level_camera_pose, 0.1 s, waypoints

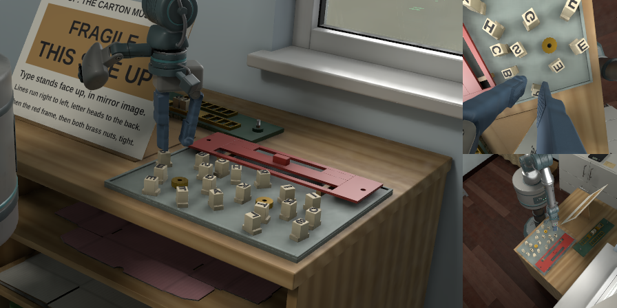R -88 512 1309, 1 100 0, -95 1 -32, 25. Base. Camera 576, 2 37 93, 100 -6 0
R478628577501600500405501468025 B500500500

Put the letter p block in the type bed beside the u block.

R476629578500600500406500466024
